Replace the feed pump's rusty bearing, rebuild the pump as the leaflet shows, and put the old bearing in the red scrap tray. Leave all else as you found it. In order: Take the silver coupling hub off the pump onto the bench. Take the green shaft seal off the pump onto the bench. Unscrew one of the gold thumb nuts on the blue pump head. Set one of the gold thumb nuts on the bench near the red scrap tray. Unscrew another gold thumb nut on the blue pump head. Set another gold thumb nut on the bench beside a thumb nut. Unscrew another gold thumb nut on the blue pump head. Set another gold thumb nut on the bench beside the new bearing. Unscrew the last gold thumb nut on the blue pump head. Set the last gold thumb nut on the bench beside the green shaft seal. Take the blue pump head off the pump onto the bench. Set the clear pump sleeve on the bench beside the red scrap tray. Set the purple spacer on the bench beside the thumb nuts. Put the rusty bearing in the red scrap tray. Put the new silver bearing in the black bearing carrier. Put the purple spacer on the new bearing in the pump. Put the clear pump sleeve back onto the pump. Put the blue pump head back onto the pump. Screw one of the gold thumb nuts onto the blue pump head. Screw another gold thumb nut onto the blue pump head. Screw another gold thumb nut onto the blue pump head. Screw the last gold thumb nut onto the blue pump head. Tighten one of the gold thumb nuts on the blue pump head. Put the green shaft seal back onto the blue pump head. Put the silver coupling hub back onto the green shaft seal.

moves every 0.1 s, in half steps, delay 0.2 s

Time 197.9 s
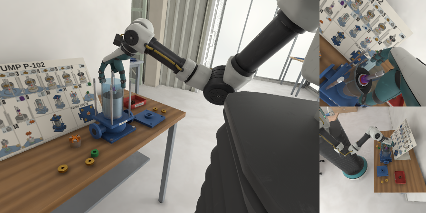C525 R460557415500600502409499540081t515500625i524595626m507595626r490543556l478541551e552538379

R501510498
R500504497
hold
hold
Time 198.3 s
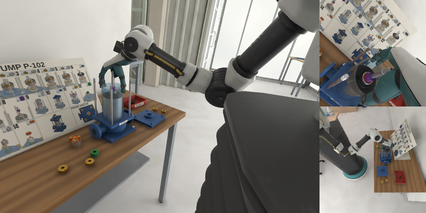C525 R460561415500600502409499540081t515500625i524595626m507595626r490543556l478541551e553539378

R501498498t501506501i499497501m500497500
R501498498500498500500t501500500i500499500m500499500
R501498498500500500500t500498500i500502500m500502500
R501496498t500496500i500504500m500504500
R501484498t500492499i500506500m500511500r500499502l500499501
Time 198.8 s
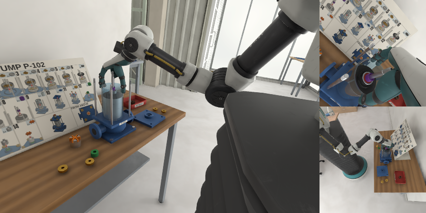C525 R460561415500600502408499540083t515498625i524596626m506596626r490543556l478541551e553539378

R500466497t500492499i500507499m500509500r500497503l500498505
R500446497i499504499r500498506l500499504
R500432497t500498499i499503499r500499504
R503424497l501499504
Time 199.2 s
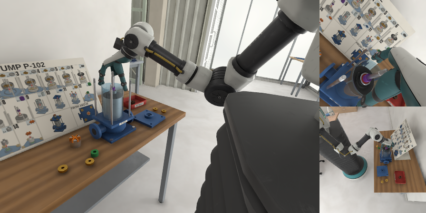C525 R460557415500600502409499540096t515490624i524604625m506606626r490541558l478540554e553539379

R501422498t500499500r500500502l501499504
R502432501t500499500r500500502l501499504
R503444505r500500502
R512464523r500500502l500500501
